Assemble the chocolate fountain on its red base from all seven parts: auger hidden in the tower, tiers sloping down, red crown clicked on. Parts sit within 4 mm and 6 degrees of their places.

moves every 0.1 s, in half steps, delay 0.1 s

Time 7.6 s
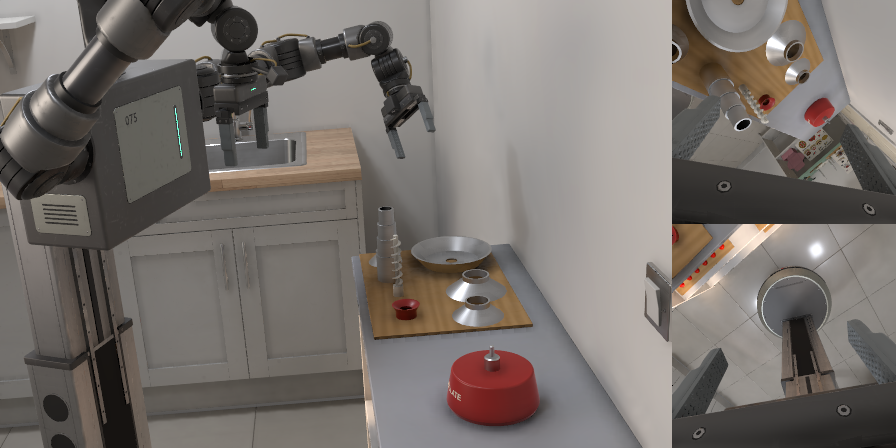C519 R453592623500600500463500407110e439514562 L538624750519575437551437442110e462576790

L519488477507524482500e521492489
Re502498500 L515490481507522484500e519488489
L513490485507520486500e516490491
L511490487505516488500e514494491
L509490489503514490500e510492493
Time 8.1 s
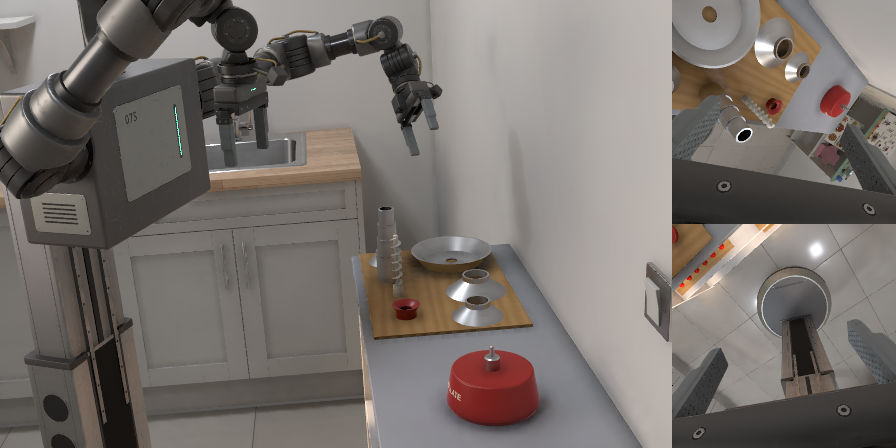C519 R453592623500600500463500407110e439514562 L541622745518576437530435430110e467574787

L508492492504510492500
L504494496504506494500
L502498498502504498500
hold
hold
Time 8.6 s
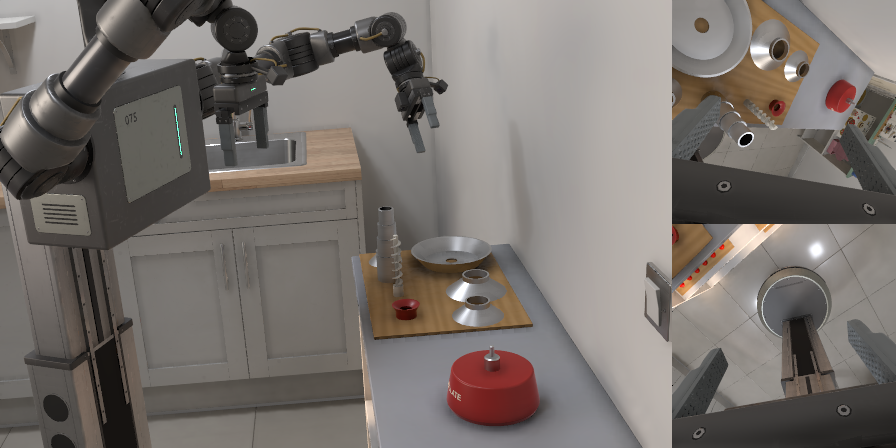C519 R453592623500600500463500407110e439514562 L543620744518576438521435427110e469572786

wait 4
L498498498
hold
L498498500
hold
hold
L500516508500500500460
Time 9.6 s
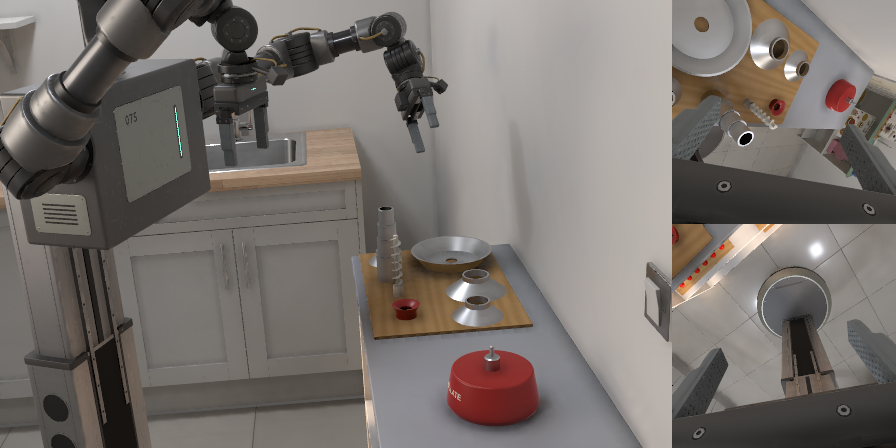C519 R453592623500600500463500407110e439514562 L543620744518576438522435427110e469572786

L501534518500500500460
L502556530500500500460
L502574538500500500460
L505586544500500500460
L505590548500500498460
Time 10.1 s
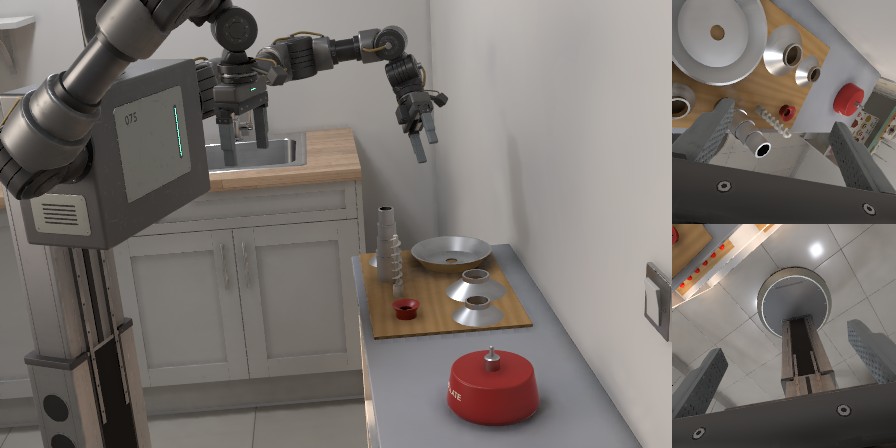C519 R453592623500600500463500407110e439514562 L543633751518576438522435427073e469575786

L505590548500500498460
L505590546502500500473
L504590542
L504590538
L504588534e525530483
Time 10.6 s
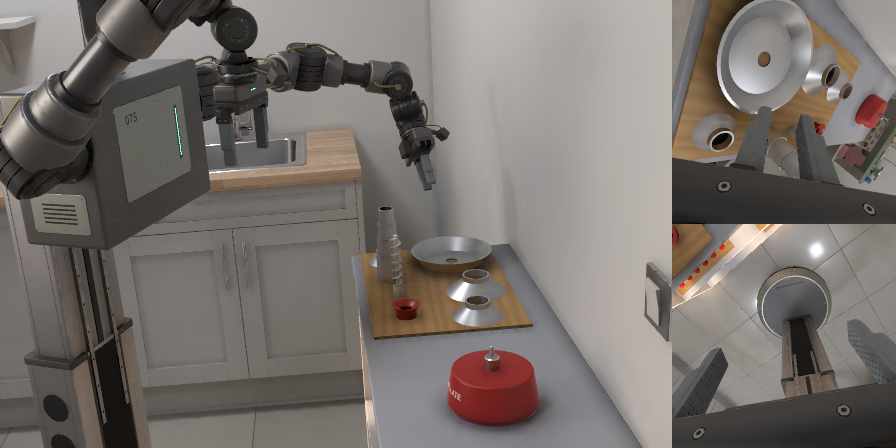C519 R453592623500600500463500407110e439514562 L545656762517576438521435427024e474580782

L506586528
L505574516
L502562506
L504544498
L504526496
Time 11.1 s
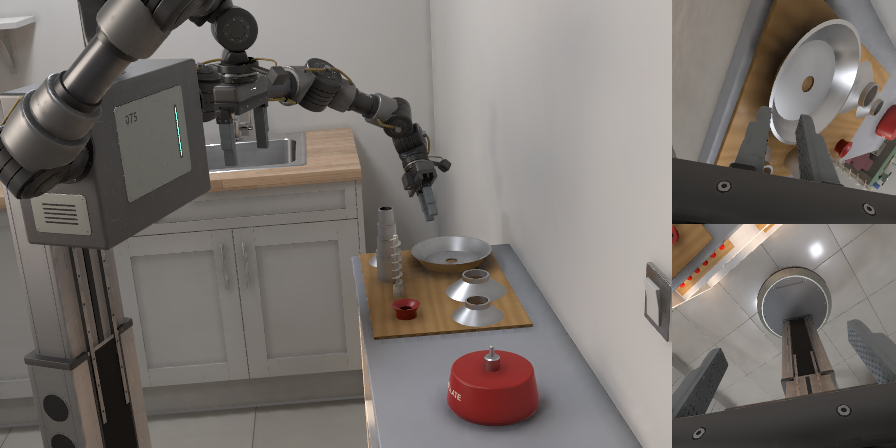C519 R453592623500600500463500407110e439514562 L546678768517576438521435427024e481592776

L502512496
hold
hold
hold
hold
hold
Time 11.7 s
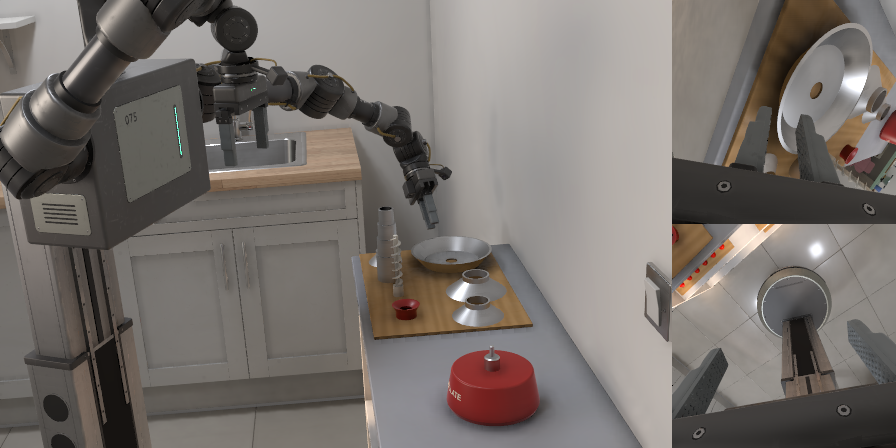C519 R453592623500600500463500407110e439514562 L546681767518577438521436426024e481593775

L502498500
hold
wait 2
L501514490
L503528480498500500500
L504536472
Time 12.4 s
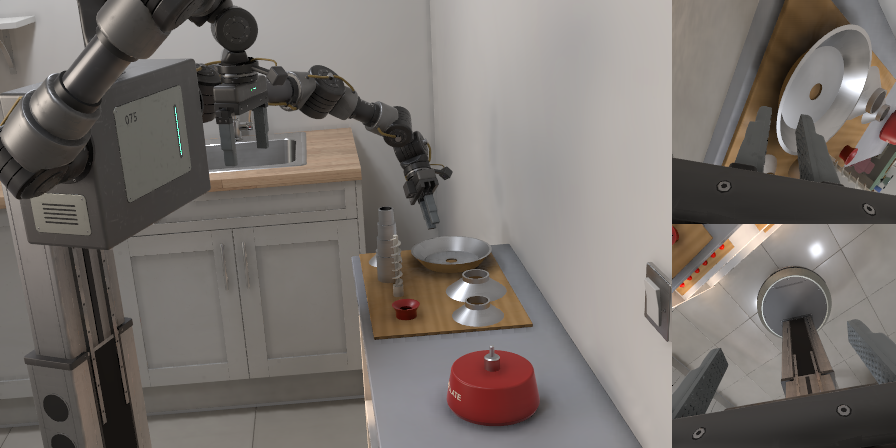C519 R453592623500600500463500407110e439514562 L547682767518577438521436426024e482594775

L506538472
L505532476
L503520484
L502508494
hold
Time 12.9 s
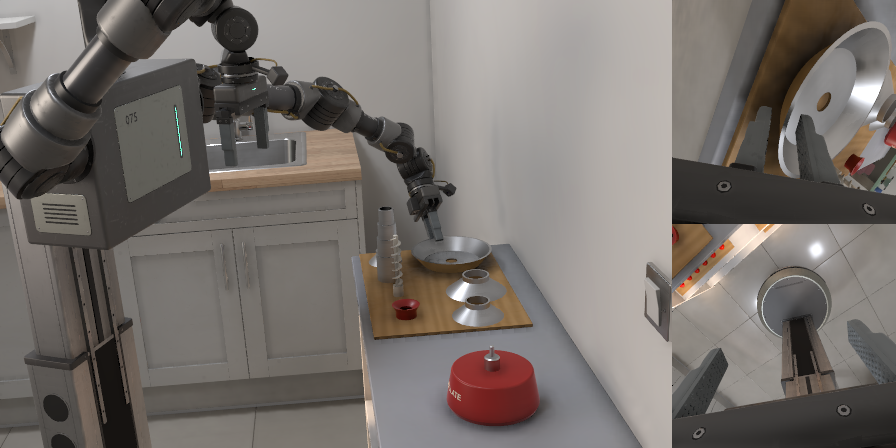C519 R453592623500600500463500407110e439514562 L548690760518576437521435427024e483600771

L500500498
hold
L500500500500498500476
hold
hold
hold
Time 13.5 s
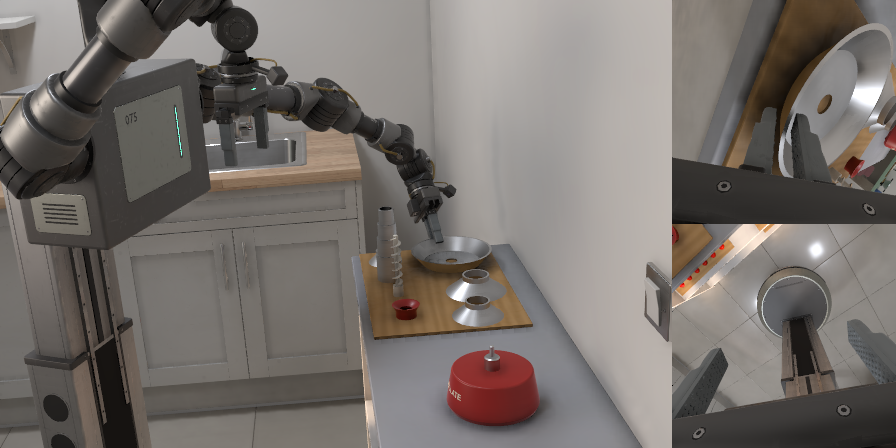C519 R453592623500600500463500407110e439514562 L548690760518576437522435427003e483600772

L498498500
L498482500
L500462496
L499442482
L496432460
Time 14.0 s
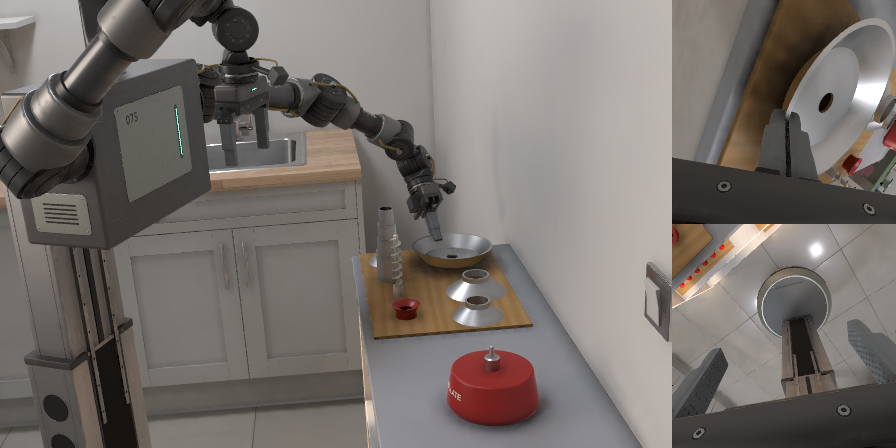C519 R454592623500600500463500407110e439514562 L548686760518576438522435427002e481594775

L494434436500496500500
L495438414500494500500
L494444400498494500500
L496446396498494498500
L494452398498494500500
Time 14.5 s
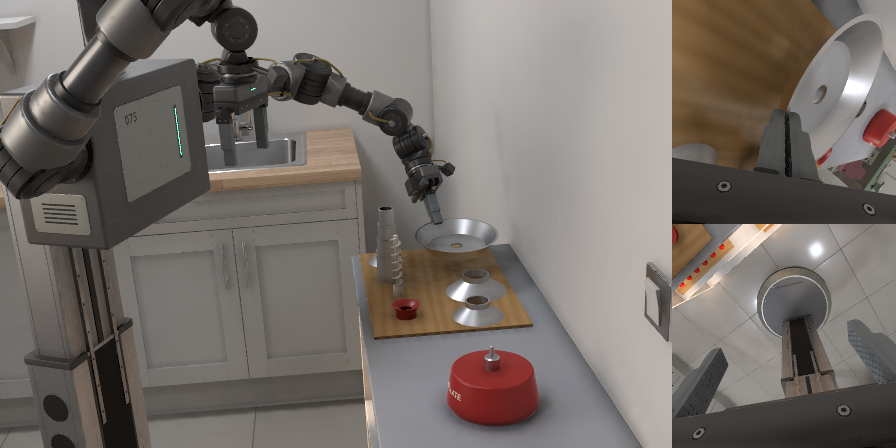C519 R453592623500600500463500407110e439514562 L547670739521577439525436428002e473585783

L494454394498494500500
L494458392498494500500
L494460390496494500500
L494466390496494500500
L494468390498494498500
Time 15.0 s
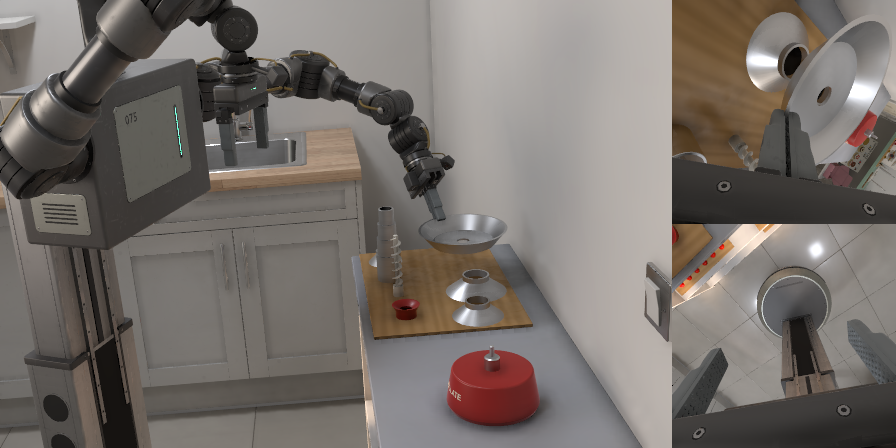C519 R453592623500600500463500407110e439514562 L545659714525577441530436429001e475584781

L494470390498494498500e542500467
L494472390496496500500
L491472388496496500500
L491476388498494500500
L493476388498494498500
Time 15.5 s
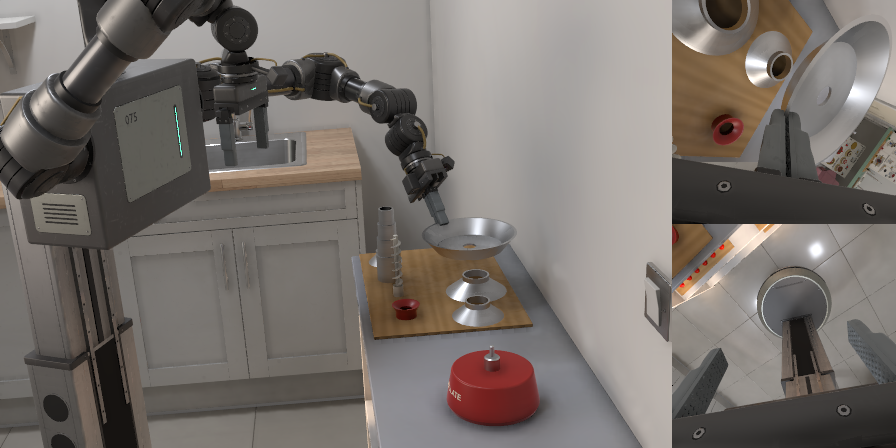C519 R453592623500600500463500407110e439514562 L544652685528576442534435431001e486584772

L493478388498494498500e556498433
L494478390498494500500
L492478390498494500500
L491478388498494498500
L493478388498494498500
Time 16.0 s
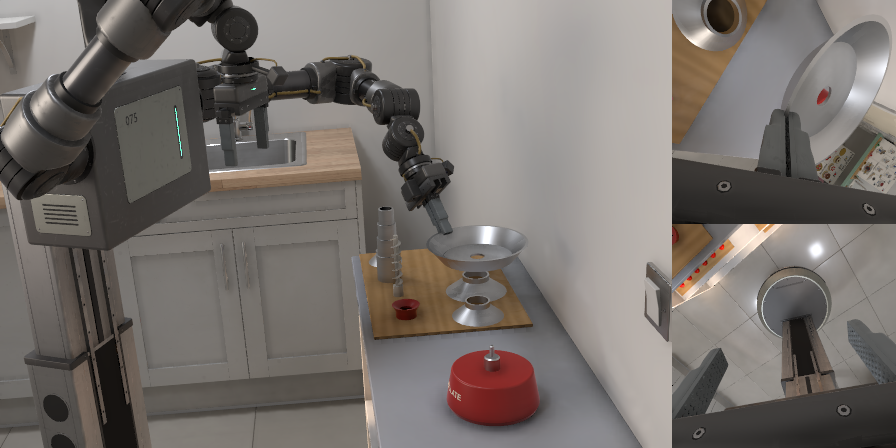C519 R453592623500600500463500407110e439514562 L542647655532576444538435434001e502584752

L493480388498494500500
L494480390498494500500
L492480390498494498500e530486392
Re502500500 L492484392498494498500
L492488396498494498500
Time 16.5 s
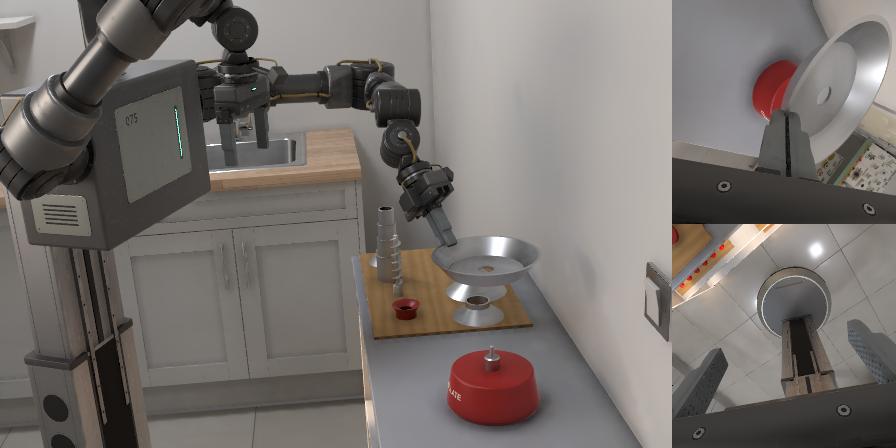C519 R453592623500600500463500407110e438515562 L541642625536576446542435437001e513583724

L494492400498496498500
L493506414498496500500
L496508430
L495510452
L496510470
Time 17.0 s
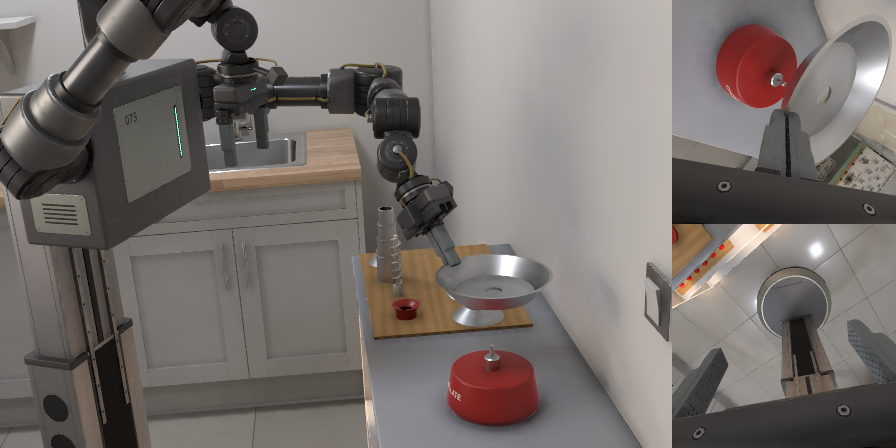C519 R453592622500600500463500407110e439514562 L539642599538576447545435439001e514583696

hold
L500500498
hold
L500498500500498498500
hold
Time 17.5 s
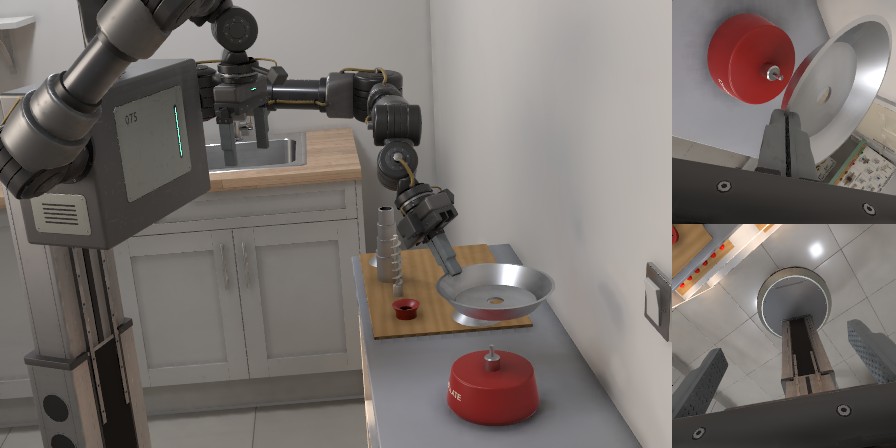C519 R453592623500600500463500407110e439514562 L539644596538576447545435439001e514583695

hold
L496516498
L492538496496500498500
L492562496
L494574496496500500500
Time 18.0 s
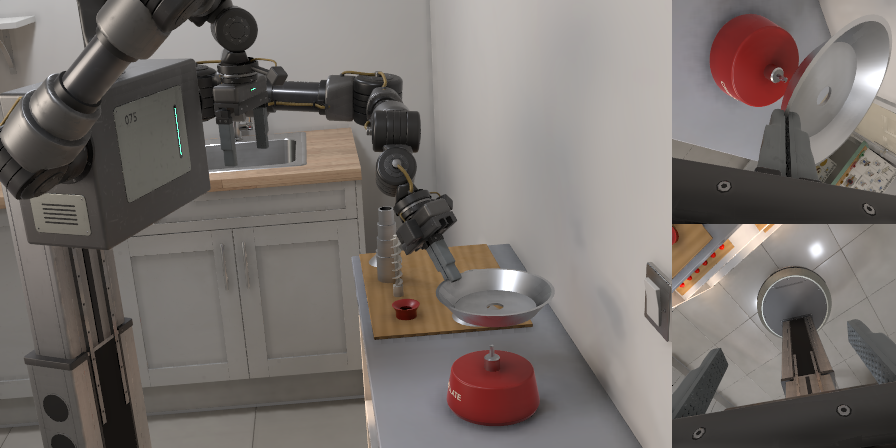C519 R453592622500600500463500407110e439514562 L538648596539576447545434440001e514586694

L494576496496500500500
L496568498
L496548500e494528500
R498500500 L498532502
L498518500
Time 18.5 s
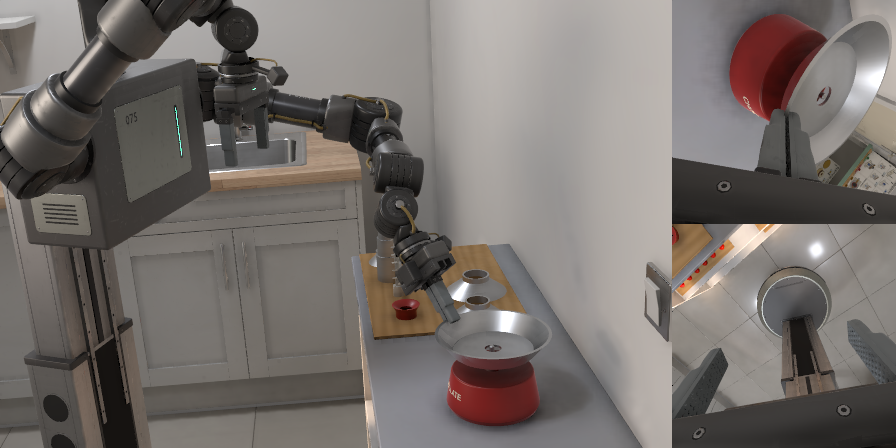C519 R453592623500600500463500407110e439514562 L537667595538575446546434441001e511599694

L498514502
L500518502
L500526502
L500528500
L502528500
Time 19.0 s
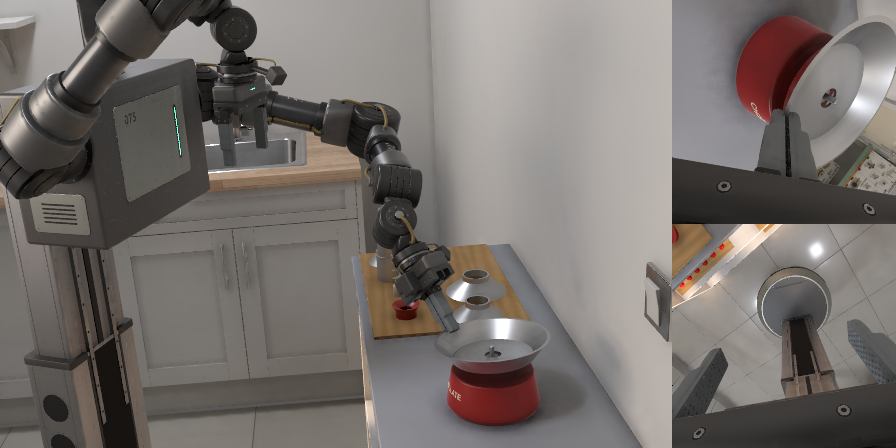C519 R453592623500600500463500407110e439514562 L537670595539573445545432442002e511602695

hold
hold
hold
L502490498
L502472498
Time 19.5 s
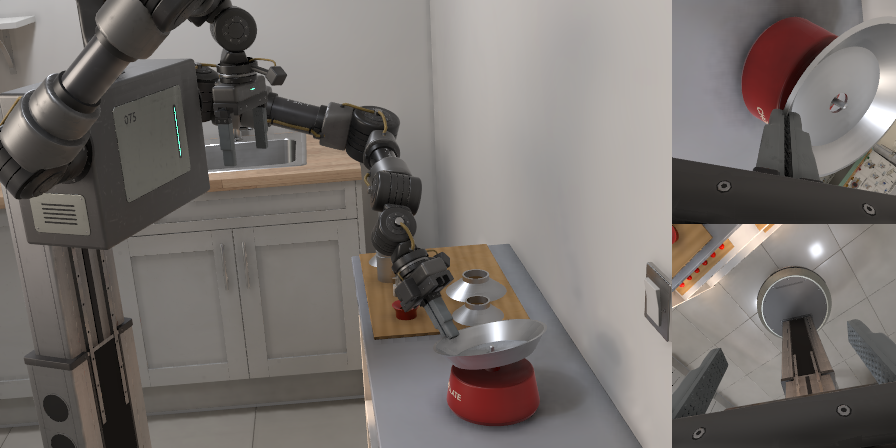C519 R453592623500600500463500407110e439514562 L537673595539573444545432442003e510603695

L502458498
L500450498
L500438498
L498440502e508458500
L500442502
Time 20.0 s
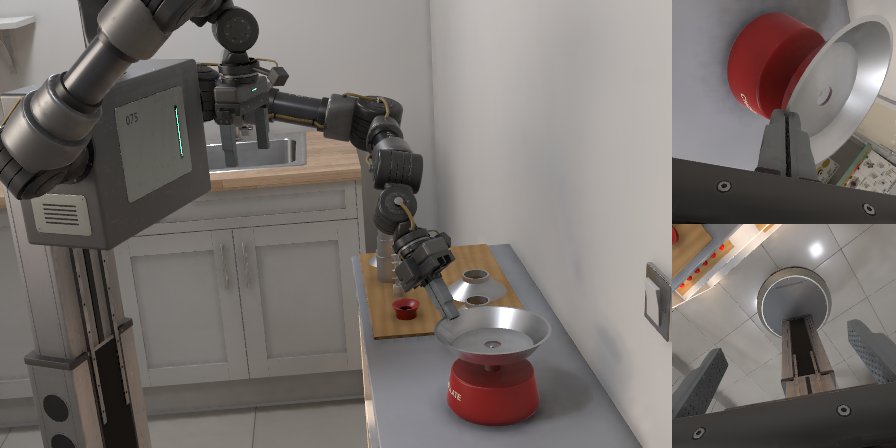C519 R453592622500600500463500407110e439514562 L537660595538575446546434441001e513594695

L500442500
L500444498
L500446498
L500454500
L498466500
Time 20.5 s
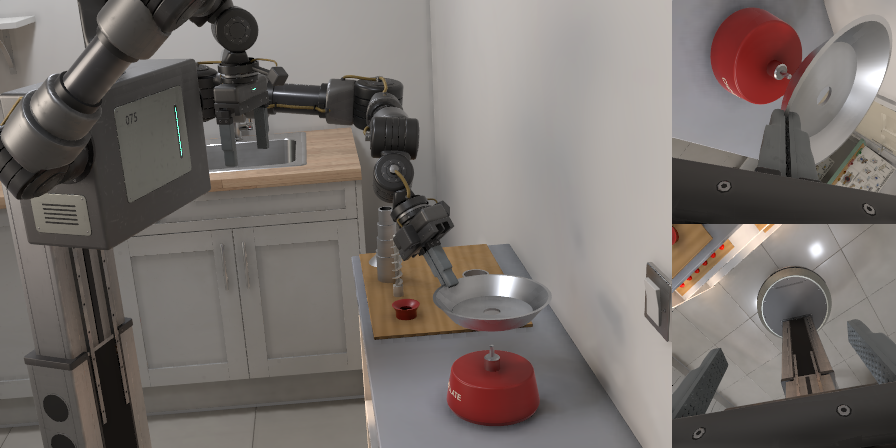C519 R453592622500600500463500407110e439514562 L537647595538575446546434441001e514587695

L498482500
hold
hold
L500518500
L500540502500502500500
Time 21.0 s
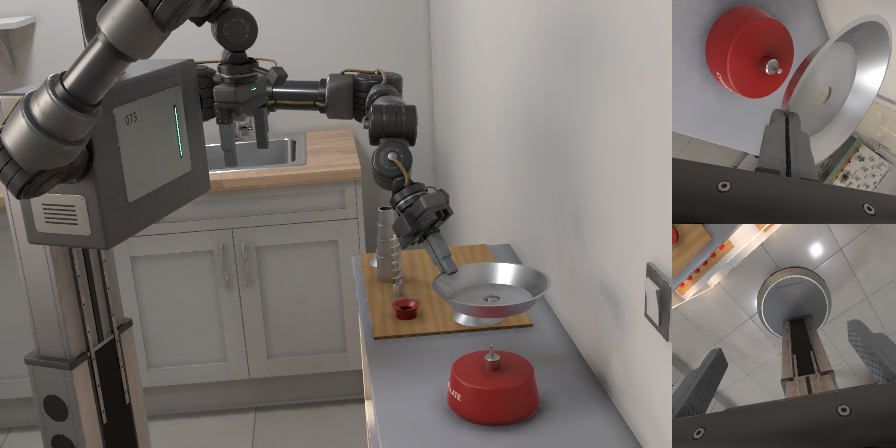C519 R453592623500600500463500407110e439514562 L537643595538575446546434441001e514584695

L500562504
L502574504502500500500e494540496
L500578504e494538498
L498564500e492540496
L498546500e494532500
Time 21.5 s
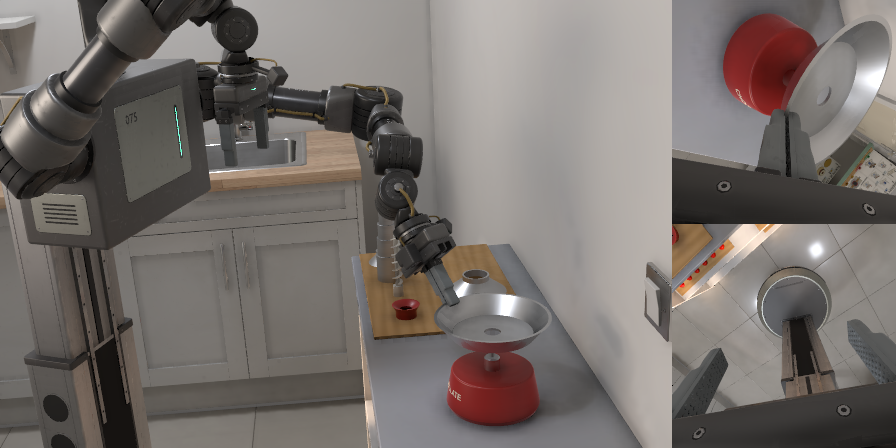C519 R453592623500600500463500407110e439514562 L537659596537576447546435439001e513593694

L498530502
L498518502
L500514502
L500518500
L500522500
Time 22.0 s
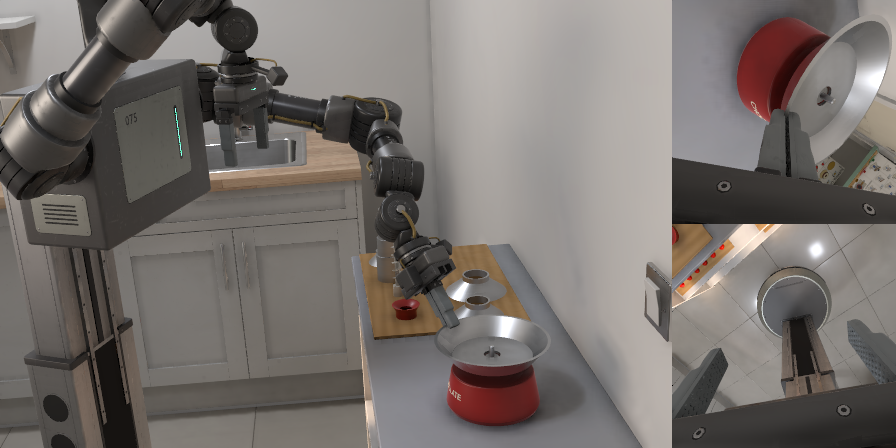C519 R453592623500600500463500407110e439514562 L537669596537576447546435439001e511600694

L500520500
L500516500
hold
L500500500
hold
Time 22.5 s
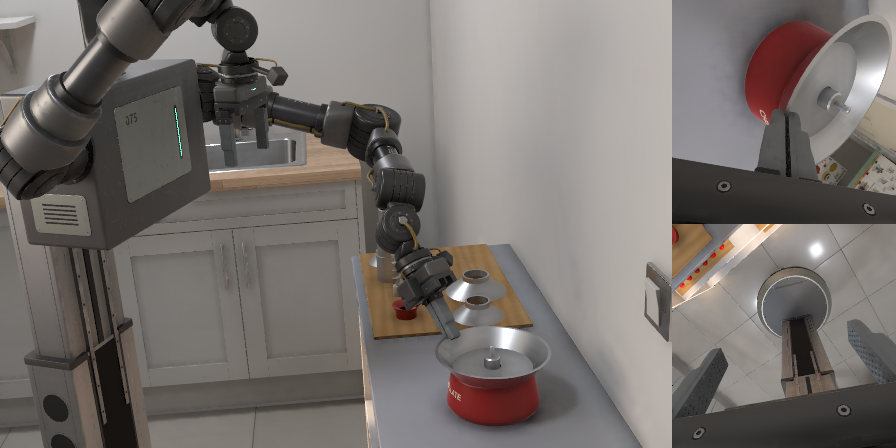C519 R453592623500600500463500407110e439514562 L537673596537576447546435439001e511602694

hold
L500500500500500500521
hold
hold
hold
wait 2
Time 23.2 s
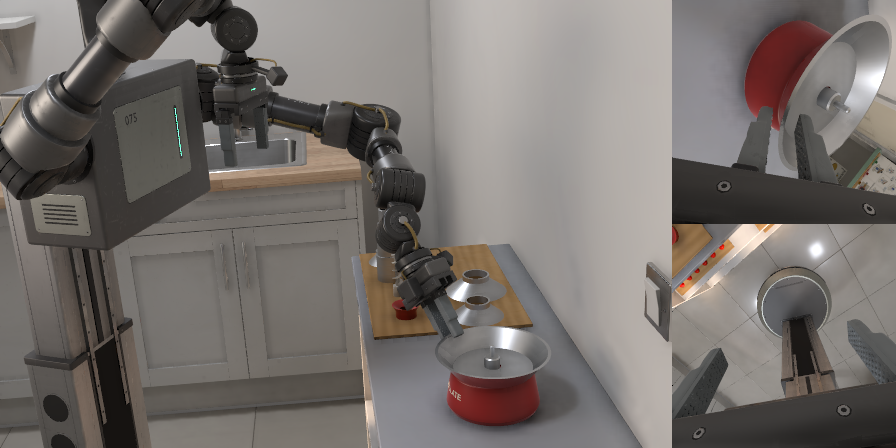C519 R453592623500600500463500407110e439514562 L537673596537576447546435439022e511602694

hold
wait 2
L493486510500500500528
L485470525
L481458549504502494500
L476456574509506487500
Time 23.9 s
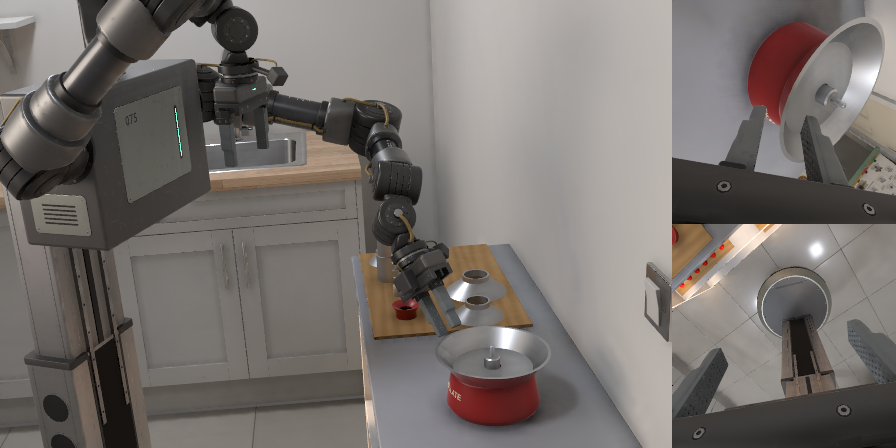C519 R453592622500600500463500407110e439514562 L535669599538576447545435439041e511601697

L477460591515508483500
L482466603521510479500e506456564
L486474607523512479500e504452566
L488478609525512479500
L488480611527512478500
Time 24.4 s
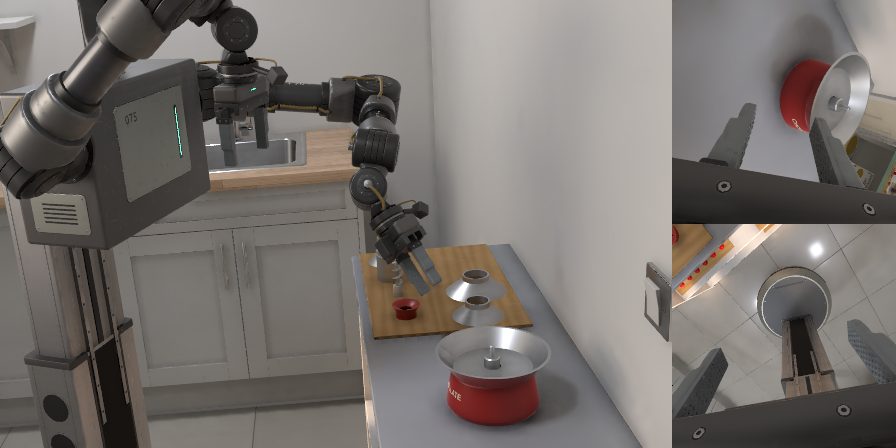C519 R453592623500600500463500407110e439514562 L530660625547576455528439426050e513590714

L488480611529512478500
L489482613531512480500
L490482611531512482500
L490482611533512484500e490460541
L489482613533512486500e494446534
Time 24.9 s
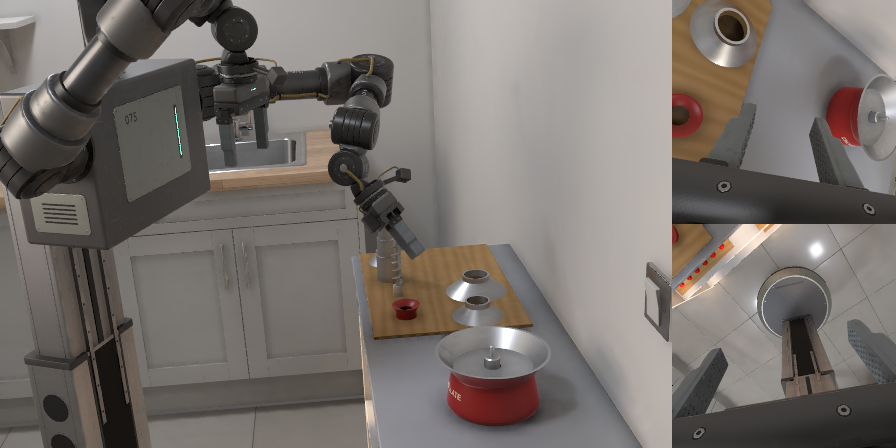C519 R453592623500600500463500407110e439514562 L527654658558576471507460409050e511579732

Re500500500 L488484611533510488500e490430527
L488484611533510490500e490434527
L490486609533510490500e486444529
L490500603534510494500e482462533
L493506591530510494500
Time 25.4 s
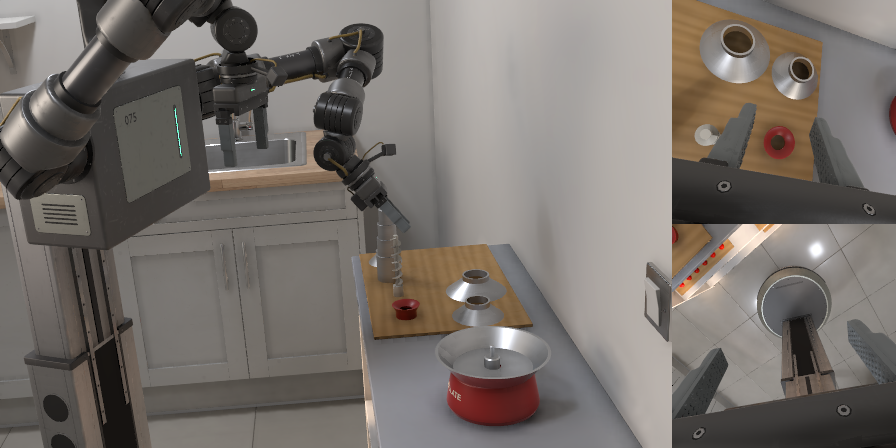C519 R453592622500600500463500407110e439514562 L524650686563576487494488401050e506565741

L492514571524508497500
L495520544514504499500
L497520522
L500514508504500500500
hold
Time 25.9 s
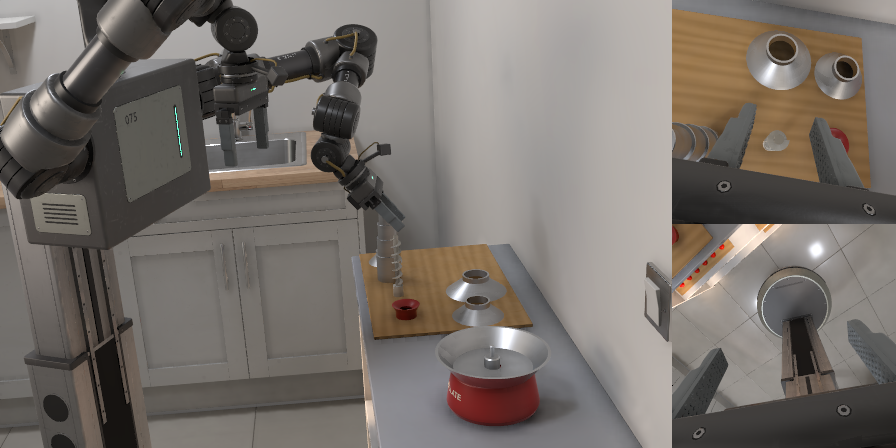C519 R453592623500600500463500407110e439514562 L523654697564577494490500400050e504568748

hold
hold
L498518498
L498538498498500500500
L498554498
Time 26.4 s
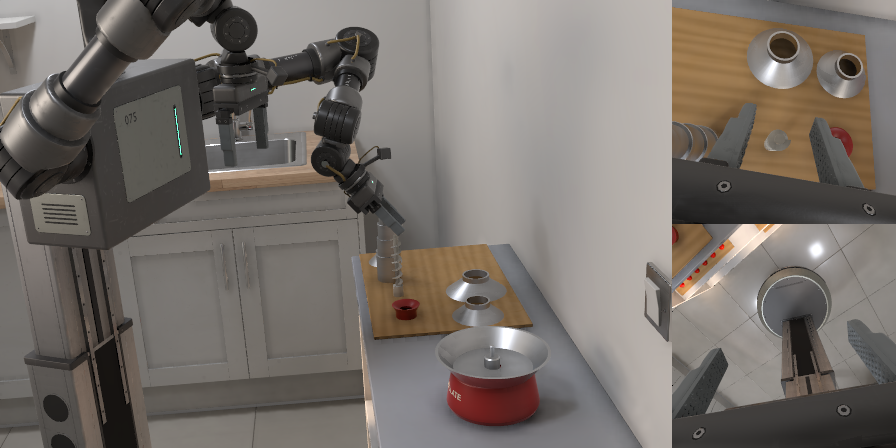C519 R453592622500600500463500407110e439514562 L523658697564577494490500400050e504572748

L498558498
L498546498
L498530498
L498514498
hold
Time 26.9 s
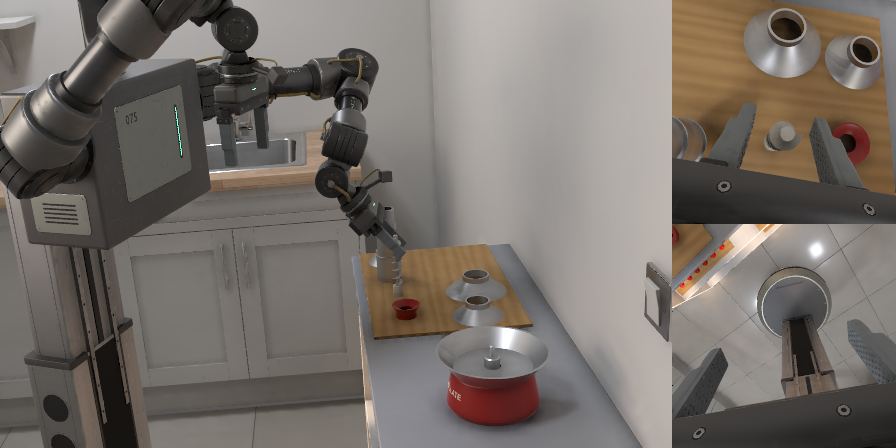C519 R453592623500600500463500407110e439514562 L523669697564577494490500400050e502582751

hold
hold
L500480500
L500460500e515454477
L500446500e518440471
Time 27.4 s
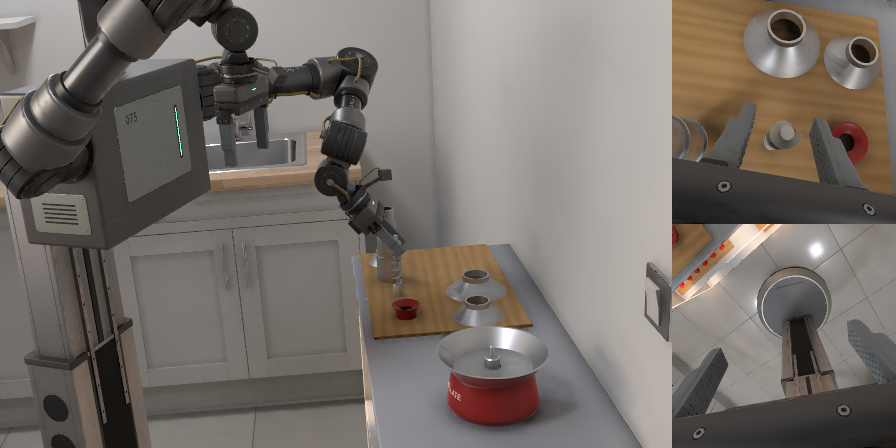C519 R453592623500600500463500407110e439514562 L523666697564577493490499400050e502581752

L500442500e513442475
L500452500e509456481
L502468500e505468488
L502484502e506486492
hold
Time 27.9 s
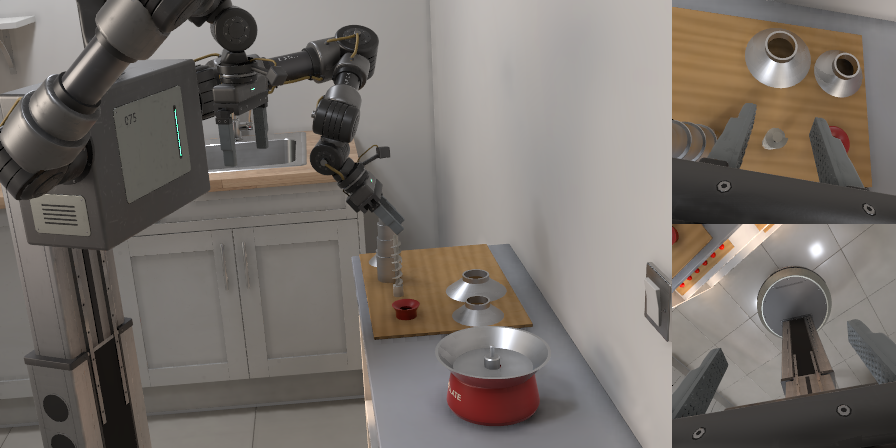C519 R453592623500600500463500407110e439514562 L523654697564577493490500400050e504568747

hold
hold
hold
hold
L498502500
hold
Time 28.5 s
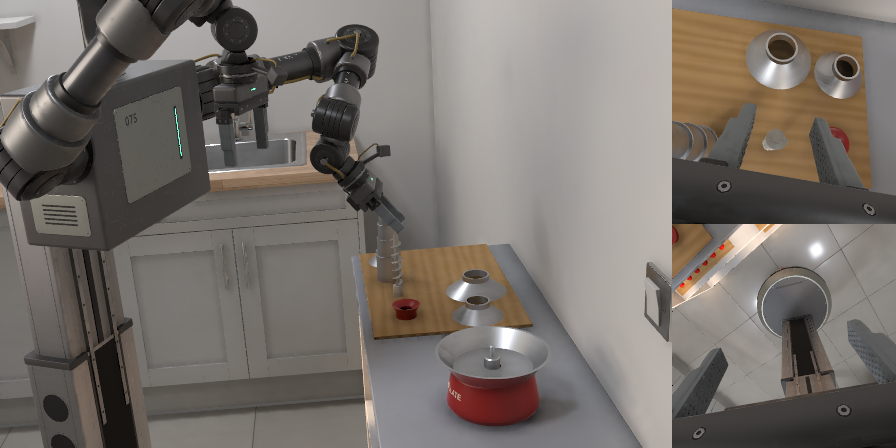C519 R453592623500600500463500407110e439515562 L523654697564577494490500400050e505568747

hold
hold
L500518498
L500538498
L500552500500498500500
